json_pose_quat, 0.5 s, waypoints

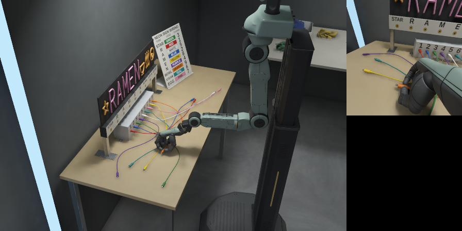R 518 87 863, 20 44 -88, 93 -36 3, 0, tips 22 43 129, 25 67 131, 8 54 77, -14 51 69. Base. Camera 230 1709 2305, 11 -80 -59, -99 -14 0
{"arm": {"position": [0.518, 0.087, 0.863], "rotation": [0.129, -0.795, -0.553, -0.213], "gripper": 0.000, "thumb": [0.022, 0.043, 0.129], "index": [0.025, 0.067, 0.131], "middle": [0.008, 0.054, 0.077], "ring": [-0.014, 0.051, 0.069]}, "base": [0.000, 0.000, 0.000]}

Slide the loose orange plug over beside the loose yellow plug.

{"arm": {"position": [0.519, 0.159, 0.860], "rotation": [0.115, -0.834, -0.490, -0.227], "thumb": [0.023, 0.050, 0.125], "index": [0.026, 0.059, 0.127], "ring": [-0.014, 0.052, 0.067]}}
